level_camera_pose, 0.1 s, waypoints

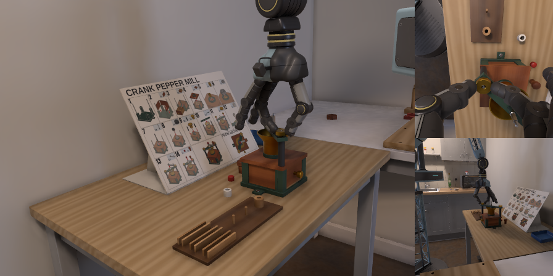R 159 214 813, 0 100 -1, -73 0 68, 21, tips 0 -23 176, 30 98 175, 0 21 177, -30 102 173. Base. Camera 1212, -2 28 96, 100 6 0
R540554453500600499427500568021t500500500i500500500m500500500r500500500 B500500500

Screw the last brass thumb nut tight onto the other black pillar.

R540554453500600500491500600006t500509497i500496501m500486495
